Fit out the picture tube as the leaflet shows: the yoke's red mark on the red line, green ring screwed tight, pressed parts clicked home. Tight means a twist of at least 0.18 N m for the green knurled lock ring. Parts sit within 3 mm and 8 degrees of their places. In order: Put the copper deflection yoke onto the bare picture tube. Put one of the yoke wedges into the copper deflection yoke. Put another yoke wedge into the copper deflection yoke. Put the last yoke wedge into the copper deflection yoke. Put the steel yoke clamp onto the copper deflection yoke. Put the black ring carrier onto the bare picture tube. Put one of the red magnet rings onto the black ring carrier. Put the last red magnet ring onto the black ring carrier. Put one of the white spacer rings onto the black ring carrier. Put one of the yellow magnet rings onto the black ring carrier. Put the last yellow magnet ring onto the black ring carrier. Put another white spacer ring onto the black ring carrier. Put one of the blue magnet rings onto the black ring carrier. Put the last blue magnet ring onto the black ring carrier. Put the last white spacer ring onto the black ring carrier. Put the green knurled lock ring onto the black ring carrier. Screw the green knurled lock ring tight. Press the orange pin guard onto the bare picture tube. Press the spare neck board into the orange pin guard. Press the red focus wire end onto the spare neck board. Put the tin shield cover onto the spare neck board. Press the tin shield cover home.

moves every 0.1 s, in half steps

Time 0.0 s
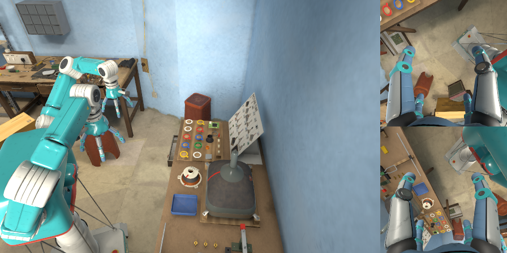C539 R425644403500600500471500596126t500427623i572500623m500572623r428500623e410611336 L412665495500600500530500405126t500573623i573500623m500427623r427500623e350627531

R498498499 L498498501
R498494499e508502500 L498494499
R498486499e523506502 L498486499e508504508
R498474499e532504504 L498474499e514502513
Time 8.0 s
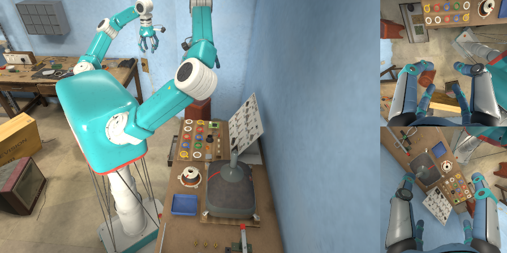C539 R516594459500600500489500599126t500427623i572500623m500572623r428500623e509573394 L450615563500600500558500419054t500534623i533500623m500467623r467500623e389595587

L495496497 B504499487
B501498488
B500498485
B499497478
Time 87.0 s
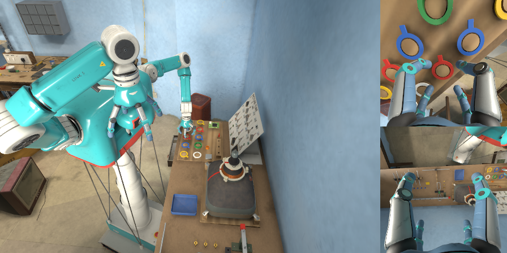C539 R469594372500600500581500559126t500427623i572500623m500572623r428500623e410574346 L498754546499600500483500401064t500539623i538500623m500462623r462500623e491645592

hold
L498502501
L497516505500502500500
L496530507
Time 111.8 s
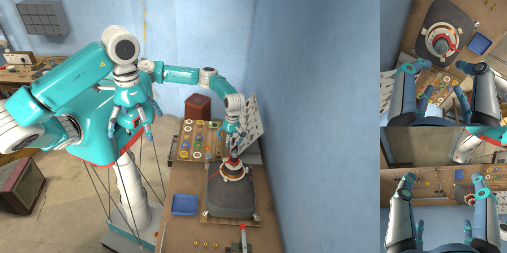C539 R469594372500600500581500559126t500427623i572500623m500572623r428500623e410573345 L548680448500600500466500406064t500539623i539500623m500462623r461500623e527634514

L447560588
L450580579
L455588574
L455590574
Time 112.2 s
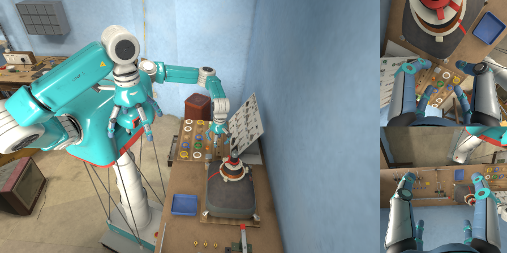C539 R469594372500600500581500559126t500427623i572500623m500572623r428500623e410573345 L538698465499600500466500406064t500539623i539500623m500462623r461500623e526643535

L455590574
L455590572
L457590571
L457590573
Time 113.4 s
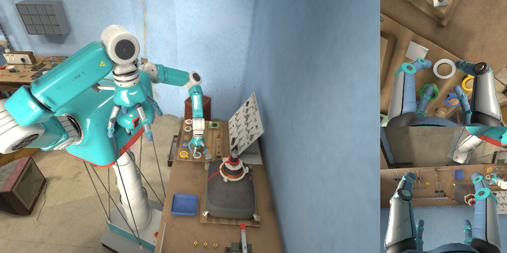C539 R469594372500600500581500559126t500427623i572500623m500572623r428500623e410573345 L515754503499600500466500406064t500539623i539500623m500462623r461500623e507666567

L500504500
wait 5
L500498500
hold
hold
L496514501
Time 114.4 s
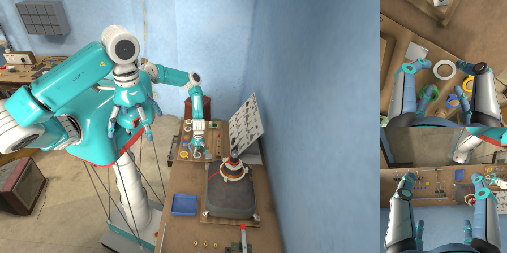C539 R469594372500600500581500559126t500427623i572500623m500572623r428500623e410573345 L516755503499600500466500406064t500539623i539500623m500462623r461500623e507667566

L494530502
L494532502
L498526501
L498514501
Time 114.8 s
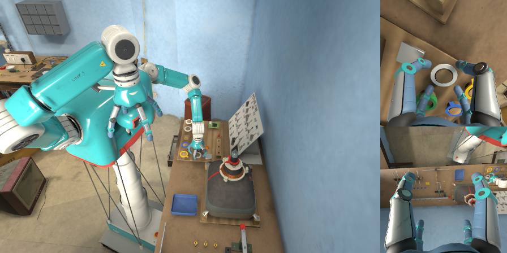C539 R469594372500600500581500559126t500427623i572500623m500572623r428500623e410573345 L515761503499600500466500406064t500539623i539500623m500462623r461500623e506670565

hold
hold
Lt500496500i496500500m500504500r504500500
Li495500500m500505500
Lt500496500r505500500
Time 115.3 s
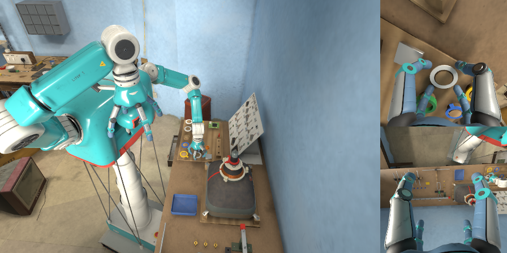C539 R469594372500600500581500559126t500427623i572500623m500572623r428500623e410573345 L515762503499600500466500406059t500536623i537500623m500464623r463500623e506671565

Lt500496500i495500500m500505500r504500500
Lt500496500i495500500m500505500r504500500
Lt500496500r504500500
Lt500499500i499500500m500501500r501500500
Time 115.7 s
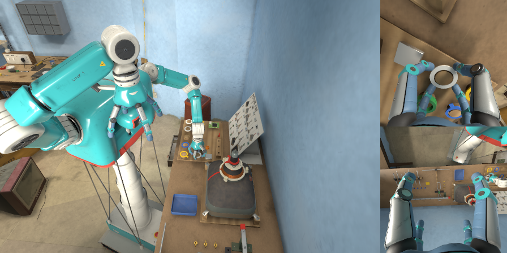C539 R469594372500600500581500559126t500427623i572500623m500572623r428500623e410573345 L515762503499600500466500406050t500532623i532500623m500468623r467500623e506671565

Lt500496499i495500499m500506498r506500499
Lt500494498i490500497m500510497r509500497
hold
Lt500493499m500510498r509500498
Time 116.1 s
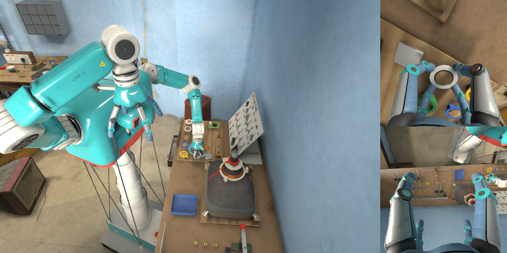C539 R469594372500600500581500559126t500427623i572500623m500572623r428500623e410573345 L515762503499600500466500406048t500531623i530500623m500470622r469500622e506671565

hold
Li491500498
L500494500t500493498
L500474500
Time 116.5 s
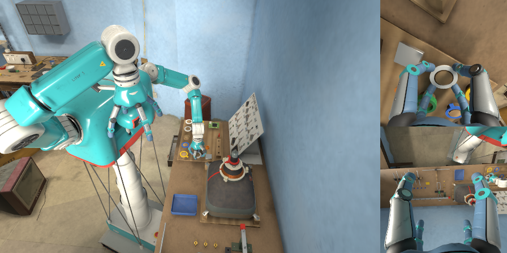C539 R469594372500600500581500559126t500427623i572500623m500572623r428500623e410573345 L515762503499600500466500406048t500531623i530500623m500470623r469500623e506671565

L499448498499500498500
L502420493497500497500
L507398488495498495500
L518392466495498495500
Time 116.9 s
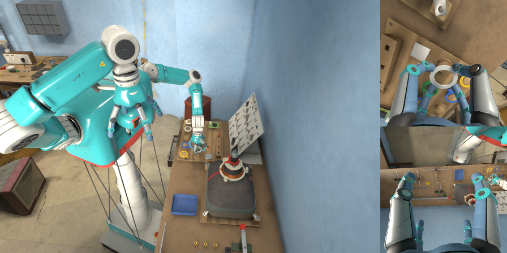C539 R469594372500600500581500559126t500427623i572500623m500572623r428500623e410573345 L516745501501600498467498406047t500531623i530500623m500470623r469500623e508662569

L533394444497498495500
L540396434497498495500
L540398432495498495500
L540400432495498495500
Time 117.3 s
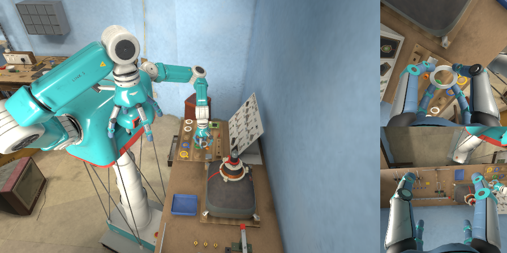C539 R469594371500600500581500559126t500427623i572500623m500572623r428500623e410573345 L524723488506600494468496405047t500530623i530500623m500470623r469500623e515655562

L540400432495498495500
L539400430494498493500
L541400429496498493500
L541398429497498495500
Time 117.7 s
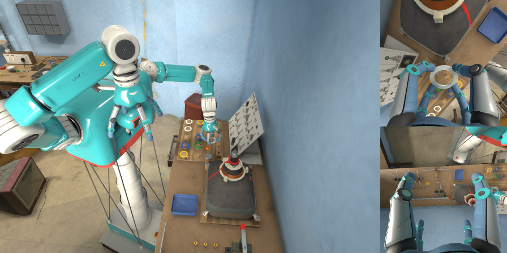C539 R469594372500600500581500559126t500427623i572500623m500572623r428500623e410573345 L533701472510599491469494405047t500530623i530500623m500470623r469500623e522647550

L540398432495498495500
L540400432494498493500
L541404429494498493500
L546430422494498493500
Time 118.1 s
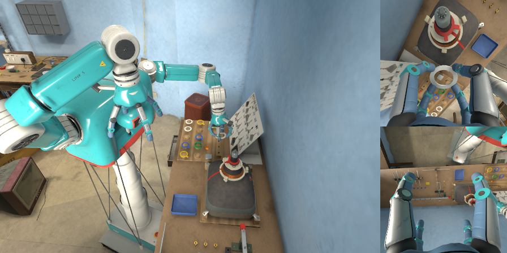C539 R469594372500600500581500559126t500427623i572500623m500572623r428500623e410573345 L543679457514598487471492405047t500530623i530500623m500470623r469500623e527638535

L550456415494500493500
L543480427
L533494444
L526504456498498499500
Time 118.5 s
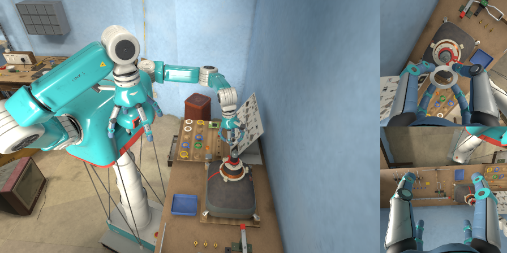C539 R469594371500600500581500559126t500427623i572500623m500572623r428500623e410573345 L552674440517597485470490405047t500530623i530500623m500470623r469500623e528634518

L521508463
L512516476499500498500
L504524491
L500530500
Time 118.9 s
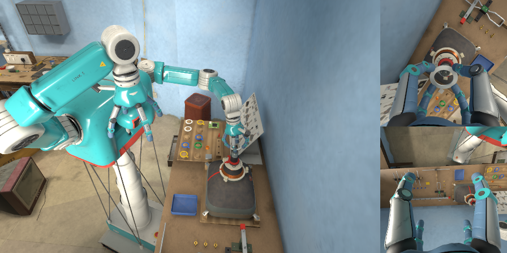C539 R469594371500600500581500559126t500427623i572500623m500572623r428500623e410573345 L556678434517597485471490405047t500530623i530500623m500470623r469500623e527636512

L499530502
L499528502
L498530501
L498530501
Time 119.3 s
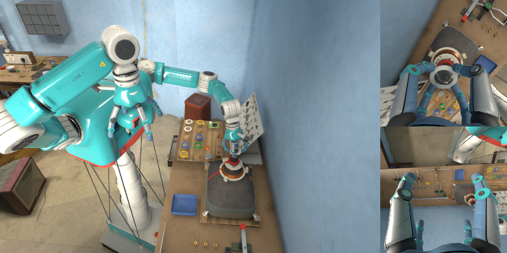C539 R469594372500600500581500559126t500427623i572500623m500572623r428500623e410573345 L556685435518597484471490405047t500530623i530500623m500470623r469500623e527639513

L496528501
L496514501
L498502501
hold
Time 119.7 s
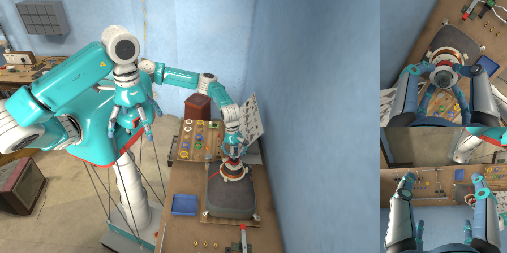C539 R469594372500600500581500559126t500427623i572500623m500572623r428500623e410573345 L556689435518597484471490405047t500530623i530500623m500470623r469500623e526641513

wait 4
L497496503
hold
hold
hold
L498498501
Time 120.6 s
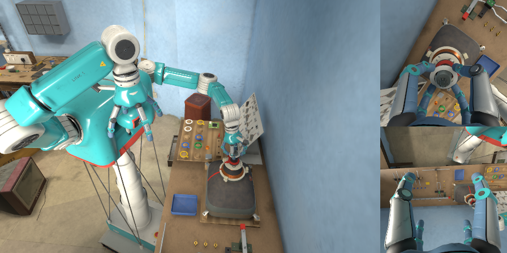C539 R469594372500600500581500559126t500427623i572500623m500572623r428500623e410573345 L555689435518597484471490405047t500530623i530500623m500470623r469500623e526641513

L496502499
L496506499
L498504499
L502500499
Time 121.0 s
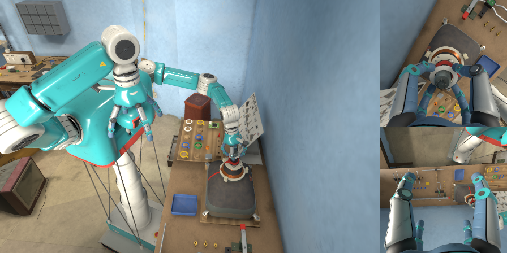C539 R469594372500600500581500559126t500427623i572500623m500572623r428500623e410573345 L555691434518597484471490405047t500530623i530500623m500470623r469500623e526642513

L503500497
L503500497503500505500
L503500497512500513500
L503500497518500520500
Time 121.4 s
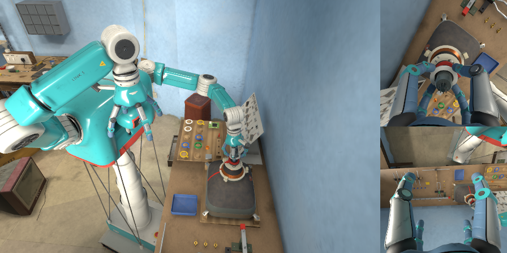C539 R469594372500600500581500559126t500427623i572500623m500572623r428500623e410573345 L556691434511599490472494404047t500530623i529500623m500470623r469500623e526641509

L503502495521500524500
L501504498518500520500
L498504501
L496504501
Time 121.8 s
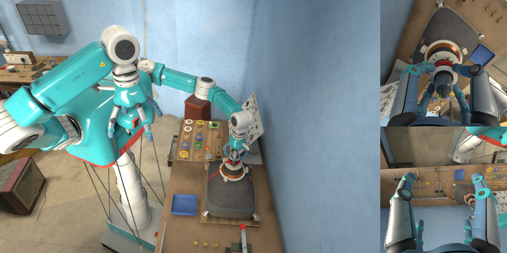C539 R469594371500600500581500559126t500427623i572500623m500572623r428500623e410573345 L556693434499600500472500404047t500530623i529500623m500470623r469500623e523640499

L497506503
L497508503
L499508502
L498506501
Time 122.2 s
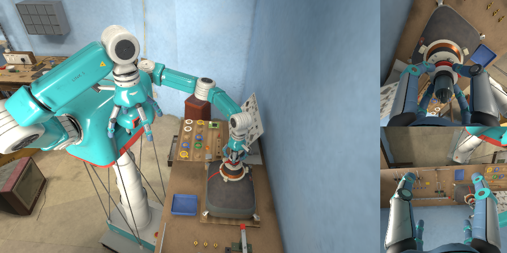C539 R469594372500600500581500559126t500427623i572500623m500572623r428500623e410573345 L556695434499600500472500404047t500530623i530500623m500470623r469500623e523641499

L498506501
L498506501i493499498m500510497r509499498
L498506501
L498506501
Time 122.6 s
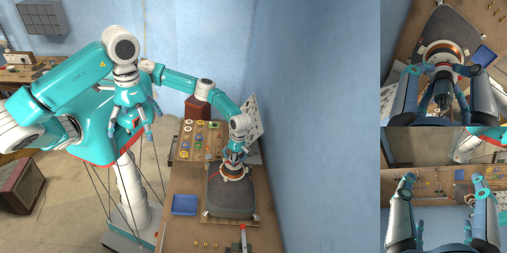C539 R469594372500600500581500559126t500427623i572500623m500572623r428500623e410573345 L556697434499600500472500404047t500530623i530500623m500470623r469500623e523642499

L498508501
hold
L499500502
hold
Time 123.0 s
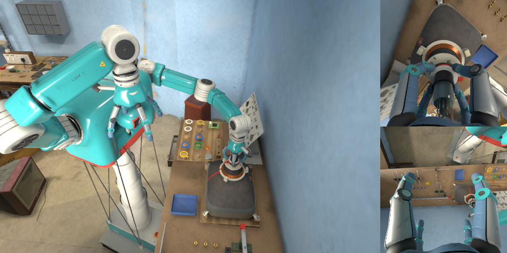C539 R469594372500600500581500559126t500427623i572500623m500572623r428500623e410573345 L556698434500600500472500404047t500530623i530500623m500470623r469500623e523642499

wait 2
Lt500497499i496499499m500505499r504499499
Lt500501500i499500500m500501500r501500500
Lt500502500i501500500m500498500r498500500
Lt500503500i503500500m500497500r497500500
Li503500500m500497500r497500500
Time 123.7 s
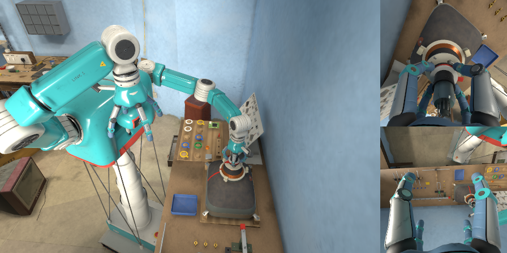C539 R469594372500600500581500559126t500427623i572500623m500572623r428500623e410573345 L556698434499600500472500404053t500533623i532500623m500467623r467500623e523643499

hold
Lt500501500m500498500
Li501500500
L498482501t500505500i506500500m500495500r495500500
L498454501t500505500m500495500
L497422503
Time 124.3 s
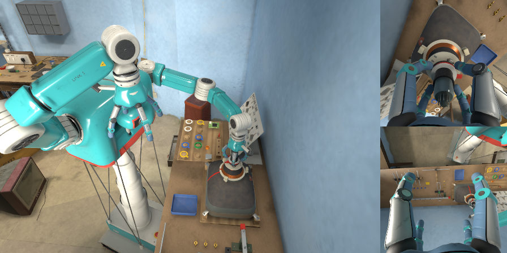C539 R469594372500600500581500559126t500427623i572500623m500572623r428500623e410573345 L556694434500600500472500404061t500537623i537500623m500463623r463500623e523641499

L492396508
L474410527
L449460557
L432500578
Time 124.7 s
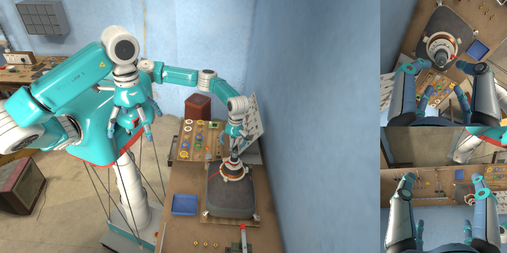C539 R469594371500600500581500559126t500427623i572500623m500572623r428500623e410573345 L550678441500600500472500404064t500539623i539500623m500461623r461500623e526634509

L429536583e510540601
L428564581e500554595
L428582579
L431584576
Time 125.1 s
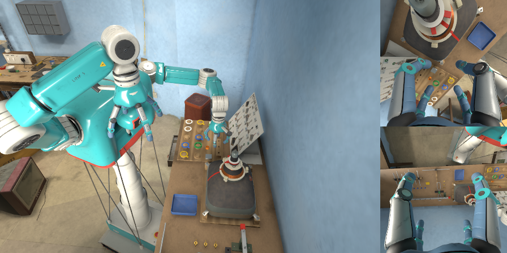C539 R469594371500600500581500559126t500427623i572500623m500572623r428500623e410574346 L535691458500600500472500404064t500539623i539500623m500461623r461500623e527644531

L433588575
L432588574
L432586574
L432586574
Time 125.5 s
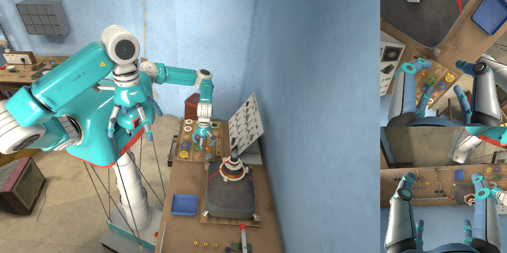C539 R469594372500600500581500559126t500427623i572500623m500572623r428500623e410574346 L520711475500600500472500404064t500539623i539500623m500461623r461500623e522653548

L433586575500498500500
L433586575
L432586574
L434588573
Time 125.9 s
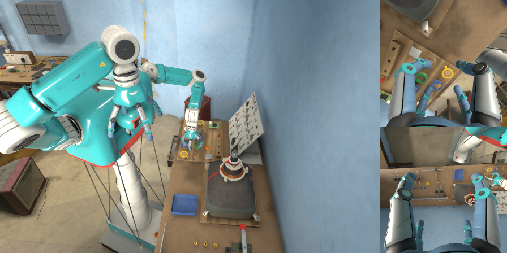C539 R469594372500600500581500559126t500427623i572500623m500572623r428500623e410574346 L505731491500600500473500404064t500539623i539500623m500461623r461500623e512662562

L438588570
L446588562
L465578540
L486560516
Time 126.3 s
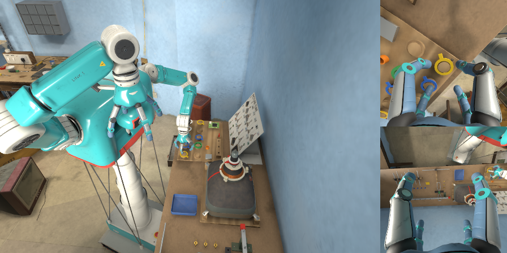C539 R469594372500600500581500559126t500427623i572500623m500572623r428500623e410574346 L494750504500600500473500404064t500539623i539500623m500461623r461500623e502669571

L497532503
L498508501
hold
hold
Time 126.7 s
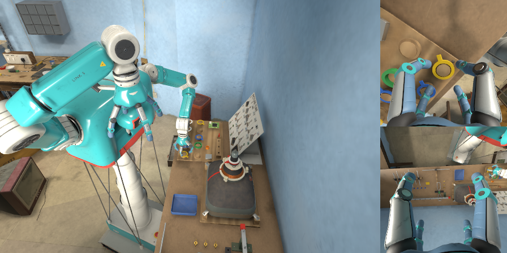C539 R469594372500600500581500559126t500427623i572500623m500572623r428500623e410574346 L494754505500600500473500404064t500539623i539500623m500461623r461500623e501671571

L499514502500502500500
L499530504
L497532503
L498526501500502500500
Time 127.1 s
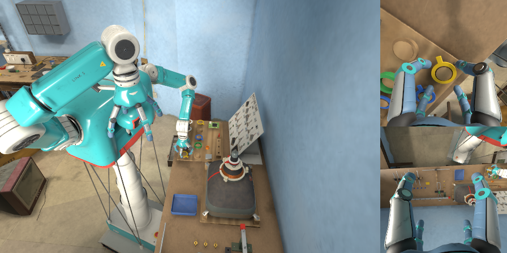C539 R469594372500600500581500559126t500427623i572500623m500572623r428500623e410574346 L493760505499600500472500404064t500539623i539500623m500461623r461500623e500674570

L500514500
hold
L498498501
Lt500496500i496500500m500504500r504500500
Lt500495500i490500500m500505500r505500500
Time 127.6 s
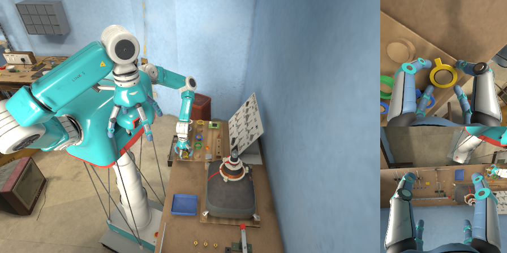C539 R469594372500600500581500559126t500427623i572500623m500572623r428500623e410574346 L493762505499600500471500404063t500538623i539500623m500461623r461500623e500675570

Li495500500m500505500
Lt500495500i495500500m500505500r505500500
Lt500495500i496500500m500505500r505500500
Lm500505500r505500500
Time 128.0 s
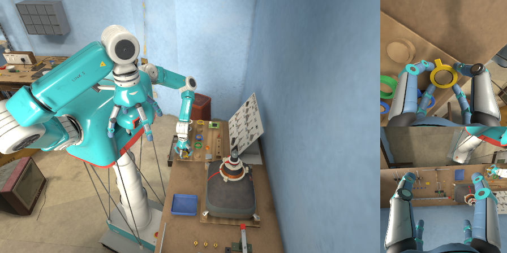C539 R469594372500600500581500559126t500427623i572500623m500572623r428500623e410574346 L493762505499600500471500404051t500532623i532500623m500467623r467500623e500675570

Lt500497499i495500499m500505499r505500499
Lt500494498i491500497m500510497r509500497
Li490500497m500510497r510500497
hold
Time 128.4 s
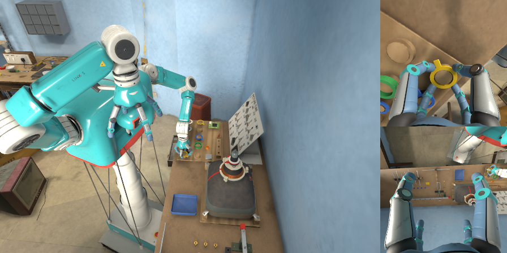C539 R469594372500600500581500559126t500427623i572500623m500572623r428500623e410574346 L493762505499600500471500404047t500530623i530500623m500470623r469500623e500675570

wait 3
L500498500
hold
hold
L500474500500490500500
L500448500498478501500
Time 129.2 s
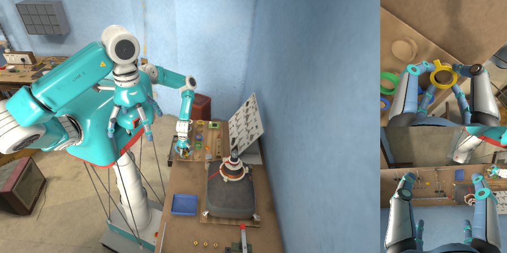C539 R469594372500600500581500559126t500427623i572500623m500572623r428500623e410574346 L494758505499600500476499403047t500530623i530500623m500470623r469500623e500674570

L501428498498460499500
L504418493497442497500
L516420481497436497500
L525426471497436497500e514490492
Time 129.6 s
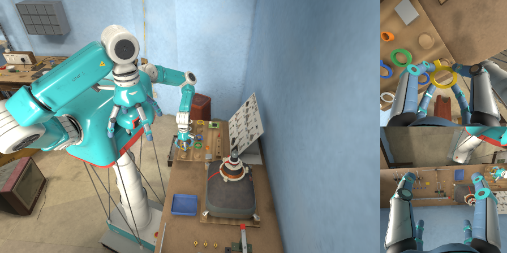C539 R469594372500600500581500559126t500427623i572500623m500572623r428500623e410574346 L496741502502600497519497402047t500530623i530500623m500470623r469500623e500669574

L535432460495434497500
L540436454496434499500
L541436452494436500500
L541436452494434500500
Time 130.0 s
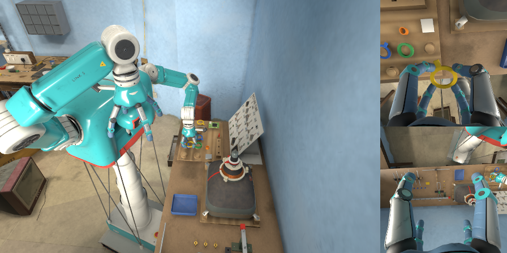C539 R469594372500600500581500559126t500427623i572500623m500572623r428500623e410574346 L505727492504600495563493423047t500530623i530500623m500470623r469500623e504670568

L539438452494434500500
L541436452494434500500
L541436452494436500500
L541436452492436500500
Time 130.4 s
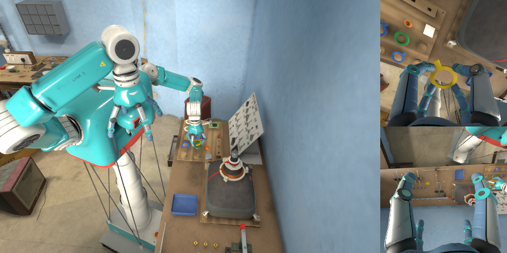C539 R469594372500600500581500559126t500427623i572500623m500572623r428500623e410574346 L514713481507599493593491463047t500530623i530500623m500470623r469500623e509671558

L542436454492434500500e533482452
L540436454492434500500e544454455
L539436452490436503500e540452456
L541436452490436503500e536452455
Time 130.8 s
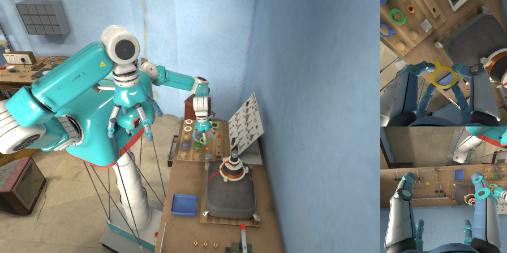C539 R469594372500600500581500559126t500427623i572500623m500572623r428500623e410574346 L524700471510599490599491513047t500530623i530500623m500470623r469500623e518664548

L541436452490436503500e532450456
L541436452488434503500e530444457
L540436454488436503500e524454457
L540436454488436503500i491501498r509501498e519456456
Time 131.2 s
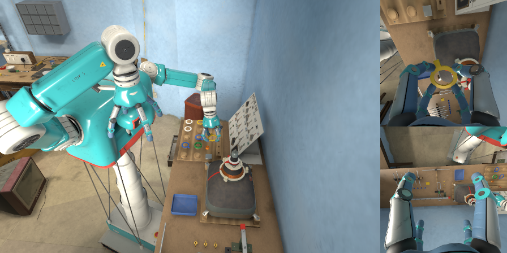C539 R469594372500600500581500559126t500427623i572500623m500572623r428500623e410574346 L533686460513598488581497559047t500530623i530500623m500470623r469500623e524653538

L541436452486436504500i491501498r509501498e517452454
L541440452486436504500i491501498r508501498e513462453
L544454447487436505500i491501497r509501497
L549468444487438505500i491501497r509501497
